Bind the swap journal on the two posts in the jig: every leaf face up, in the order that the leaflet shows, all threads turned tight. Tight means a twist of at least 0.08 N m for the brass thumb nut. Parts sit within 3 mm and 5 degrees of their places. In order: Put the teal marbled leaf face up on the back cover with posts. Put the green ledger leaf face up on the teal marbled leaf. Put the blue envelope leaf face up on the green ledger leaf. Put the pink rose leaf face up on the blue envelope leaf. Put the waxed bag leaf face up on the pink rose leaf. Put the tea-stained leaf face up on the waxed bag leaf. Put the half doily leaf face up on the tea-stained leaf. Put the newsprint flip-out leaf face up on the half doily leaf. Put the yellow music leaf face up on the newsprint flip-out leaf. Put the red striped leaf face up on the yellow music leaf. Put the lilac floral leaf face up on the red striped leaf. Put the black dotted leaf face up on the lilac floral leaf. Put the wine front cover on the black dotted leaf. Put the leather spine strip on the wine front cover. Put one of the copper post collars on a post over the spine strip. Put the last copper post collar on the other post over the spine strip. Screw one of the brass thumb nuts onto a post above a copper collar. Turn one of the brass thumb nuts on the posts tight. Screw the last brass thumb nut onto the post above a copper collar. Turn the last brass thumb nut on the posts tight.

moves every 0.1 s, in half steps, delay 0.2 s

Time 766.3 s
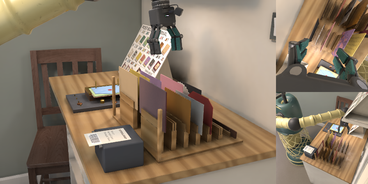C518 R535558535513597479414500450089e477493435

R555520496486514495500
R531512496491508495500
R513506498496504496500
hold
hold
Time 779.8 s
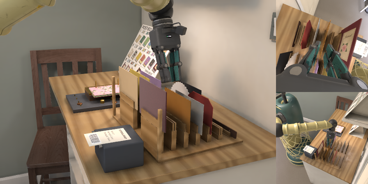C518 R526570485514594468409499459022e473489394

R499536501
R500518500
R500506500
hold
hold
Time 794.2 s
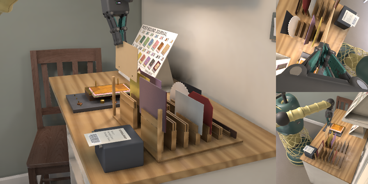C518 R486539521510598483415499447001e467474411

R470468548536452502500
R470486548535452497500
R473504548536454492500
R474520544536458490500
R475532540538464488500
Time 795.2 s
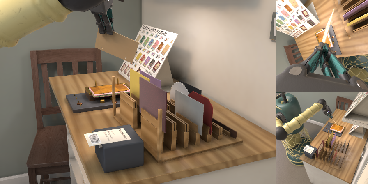C518 R472540543507586551473551418001e479501394

R480580531539476481500e524598473
R480586531539478481500e523608480
R479590529539480481500e520616483
R480592525535480483500e518628486
R481592521532482486500e512636489
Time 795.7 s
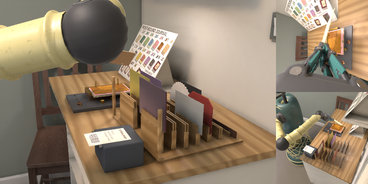C518 R467560552506562578500579438001e485526388

R487576515524490489500
R489556509514494494500
R493528505
hold
hold
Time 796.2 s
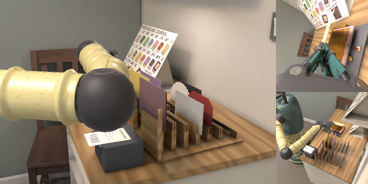C518 R464579556502544590515589457001e486550386

hold
hold
R500502500
hold
hold
hold
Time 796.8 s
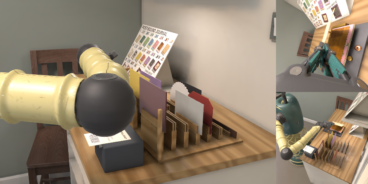C518 R463580556502544590515589457001e486550386

R499514501501500499500
R499528501
R499532501
R499528501
R499524501
R500524500
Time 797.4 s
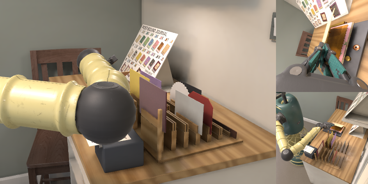C518 R463585556502543590515589457001e486556386

R500524500
R500522500
R499514499
hold
hold
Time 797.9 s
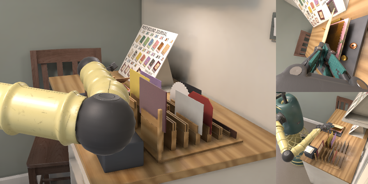C518 R463591556502543590515589457001e486561386

hold
R500500500500500500510
R500500500500500500507
hold
hold
R499494489
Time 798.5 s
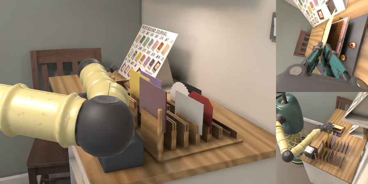C518 R463591556502543590515589457013e486561386

R498482466
R499472445
R501464433499500501500
R511452443490506508507e483432447
R531436463477514517500
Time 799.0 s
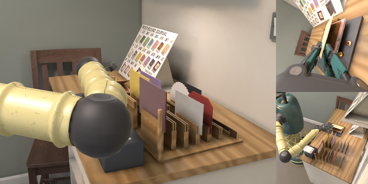C518 R463587547502543590515589457013e483555375

R546432485467520521513e499376516
R554430497463522523500e502384534
R555434499463524523506
R559438500463526523500
R562448500463528520508
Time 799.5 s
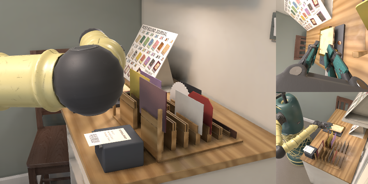C518 R474571540506564577493577436029e482527377

R568454499463530517500
R574462499464530516509
R578468500463532515500
R581478500464534513510e498446579
R585484499464536510500e499454582
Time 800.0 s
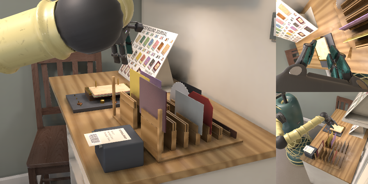C518 R492559539509586549463549421049e481507393

R591492498464536508511e497460587
R596498498463538505500
R599508501466536502509
R605514500466536499500
R606522499464538498506
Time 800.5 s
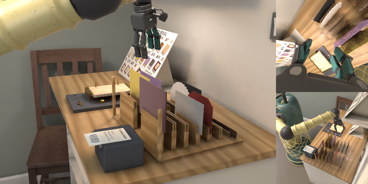C518 R516556539512598515435519427073e480498416

R608528500466536496500
R605532500468534493504
R599532498470530492500
R579528499475524491500
R557522500483518492500
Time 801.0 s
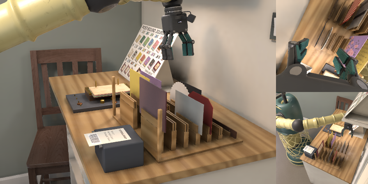C518 R544563538512598482414501448088e479501446

R534512501487512494500
R516506501
R504502501498500496503
R500500500500500497503
R499498499500500500503
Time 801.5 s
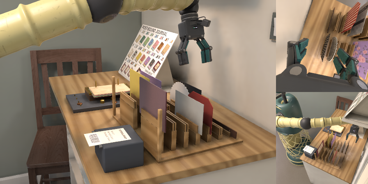C518 R555567538513594469409499459088e478506458

R499500501500500500503
R500500500500500500503
R500500500500500500503
hold
hold
